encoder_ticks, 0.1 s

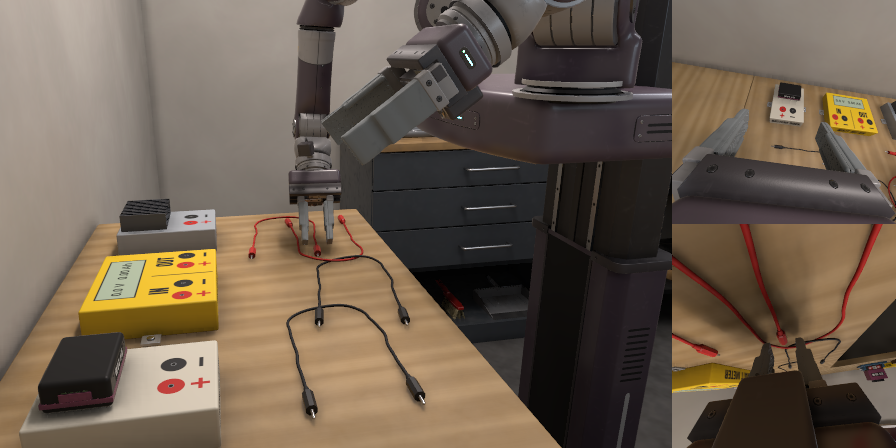R joints 28 22 89 65 -116 -41 -174, 297 -166 882, 7 62 -78, -99 12 1, 33. L joints 46 -11 44 139 128 48 7, 349 300 1137, 80 -1 -60, -3 -100 -1, 94. Torso joints 840. Base. Camera 467 794 1215, -20 -93 -30, -98 21 0
2365,2294,3060,2790,730,1585,74,33,2573,1921,2550,3627,3501,2594,2129,94,840,0,0,2048

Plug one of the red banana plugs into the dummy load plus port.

2365,2315,3079,2751,733,1587,72,33,2573,1921,2550,3627,3501,2594,2128,94,840,0,0,2048
